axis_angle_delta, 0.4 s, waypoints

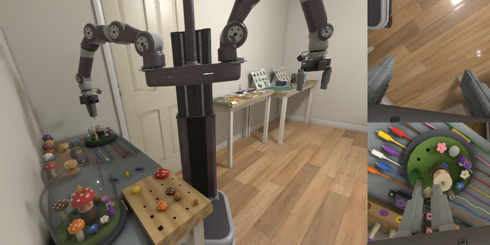R -80 -647 956, 1 0 -100, 9 100 0, 13. L 66 546 1058, 0 0 -100, 0 100 0, 94. Base. Camera 879 25 1199, -94 -10 -32, -8 99 -8

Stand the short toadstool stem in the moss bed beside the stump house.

right position: -2.6 -1.7 -4.7; rotation: -0.13 0.24 -0.96 1.9; gripper: 0.8
left position: 0.0 0.0 0.0; rotation: 0.27 0.96 0.01 0.1
base: 0.0 0.0 0.0
